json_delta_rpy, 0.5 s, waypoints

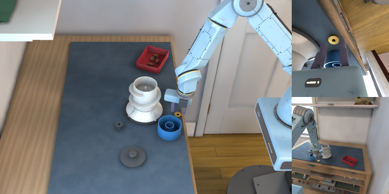R 503 -35 47, 0 0 -100, -96 29 0, 35. Base. Camera 732 1052 1158, -5 -72 -69, -100 4 4

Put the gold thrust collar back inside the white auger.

{"arm": {"position": {"x": 3.3, "y": -0.8, "z": -18.3}}, "base": {"forward": -0.1, "left": 0.0, "turn_left": 0.0}}
